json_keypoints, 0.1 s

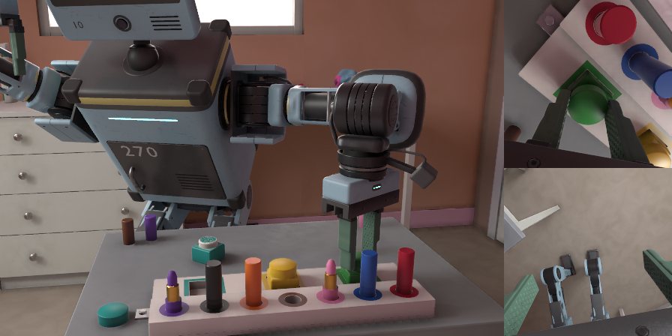R 454 -166 303, 0 0 -100, 0 -100 0, 110. L 556 501 51, 0 0 -100, 81 -59 0, 37. Base. Camera 1221 516 346, -94 -24 -25, -25 97 -1
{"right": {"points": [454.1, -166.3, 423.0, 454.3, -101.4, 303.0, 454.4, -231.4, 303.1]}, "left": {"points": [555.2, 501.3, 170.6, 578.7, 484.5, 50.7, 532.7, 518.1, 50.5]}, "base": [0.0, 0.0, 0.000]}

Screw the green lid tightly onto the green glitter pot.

{"right": {"points": [454.8, -166.3, 422.4, 454.8, -101.4, 302.4, 454.9, -231.4, 302.4]}, "left": {"points": [556.6, 501.5, 168.9, 566.3, 480.1, 48.9, 545.8, 522.5, 48.9]}}
